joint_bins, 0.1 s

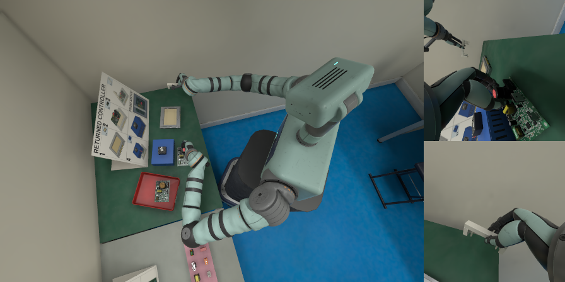R joints 56 25 -36 78 143 111 -108, 660 -191 131, 45 9 -89, 43 -89 13, 9, tips 12 30 105, 18 52 107, 2 51 108. L joints 44 50 -63 117 33 -61 34, 468 113 38, 44 18 -88, -50 86 -7, 27, tips 14 -22 105, 18 -62 107, 3 -62 106. Torso joints 262. Base. Camera 230 348 1005, 12 -34 -93, -90 -43 3

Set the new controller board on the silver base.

128 128 128 128 128 128 128 0 128 128 128 128 128 128 128 128 128 128 128 128 128 128 128 128 23 128 124 127 128 131 128 128 131 128 128 128 128 128
